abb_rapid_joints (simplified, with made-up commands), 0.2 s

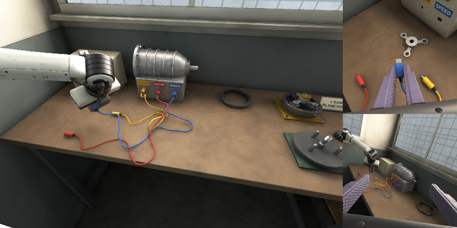R joints 0 50 62 117 -46 90 -34, 316 -335 1205, 50 86 -7, 86 -49 14, 128. L joints 113 58 -122 112 -118 93 119, 491 435 928, 27 57 -77, 91 -42 0, 16. Torso joints 320. Base. Head 18 42. Camera 150 25 1296, 71 22 -67, 30 -95 0
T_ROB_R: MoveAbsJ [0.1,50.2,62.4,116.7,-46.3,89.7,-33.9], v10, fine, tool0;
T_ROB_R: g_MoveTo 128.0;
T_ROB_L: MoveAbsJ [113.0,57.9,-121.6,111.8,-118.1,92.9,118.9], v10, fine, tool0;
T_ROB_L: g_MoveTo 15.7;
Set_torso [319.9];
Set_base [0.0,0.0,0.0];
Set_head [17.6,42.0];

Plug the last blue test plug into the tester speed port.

T_ROB_R: MoveAbsJ [0.1,50.2,62.4,116.8,-46.3,89.7,-33.8], v10, fine, tool0;
T_ROB_L: MoveAbsJ [114.5,63.1,-122.5,113.1,-122.1,87.0,108.4], v150, fine, tool0;
T_ROB_L: g_MoveTo 0.1;
Set_base [0.1,0.0,0.0];
Set_head [17.5,42.0];
